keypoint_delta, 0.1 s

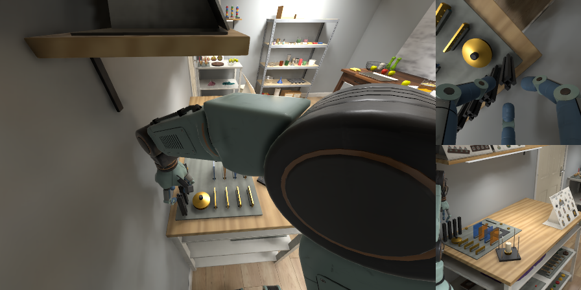R -145 470 279, 0 100 1, -95 0 -31, 40, tips 0 -28 147, 24 14 146, -25 14 147. Base. Head -5 41. Camera 657, 0 66 75, 100 0 0

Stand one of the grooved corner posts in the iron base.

R501509502502501500494499496t500500500i500500500m500499499 B500500500
